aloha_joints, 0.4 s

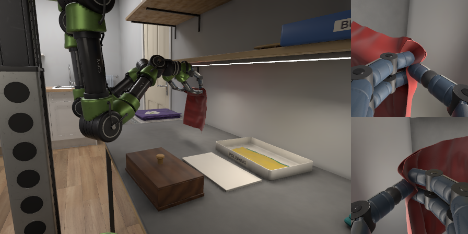R joints -31 -2 131 -44 -51 -148, 564 -63 1074, 74 -3 -67, -67 1 -74, 0, tips 0 -3 144, 12 7 146, -12 6 147. L joints -23 -4 133 -31 -46 -157, 573 106 1071, 74 -1 -67, 67 -2 74, 0, tips 0 7 144, 12 -4 146, -12 -4 146. Torso joints 617. Base. Camera 11 -909 1147, 44 87 -20, 89 -45 1
[-0.393, -0.070, 2.323, -0.536, -0.795, -2.742, 0.00, 0.000, 0.007, 0.144, 0.012, -0.004, 0.146, -0.012, -0.004, 0.146, -0.541, -0.034, 2.291, -0.772, -0.890, -2.577, 0.00, 0.000, -0.003, 0.144, 0.012, 0.007, 0.146, -0.012, 0.006, 0.147, 0.617, 0.000, 0.000, 0.000]

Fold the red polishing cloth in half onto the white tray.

[-0.390, -0.072, 2.325, -0.533, -0.793, -2.743, 0.00, 0.000, -0.014, 0.132, 0.012, 0.014, 0.137, -0.012, 0.013, 0.137, -0.544, -0.033, 2.290, -0.775, -0.891, -2.575, 0.00, 0.000, 0.018, 0.131, 0.012, -0.009, 0.138, -0.012, -0.014, 0.136, 0.617, 0.000, 0.009, 0.000]
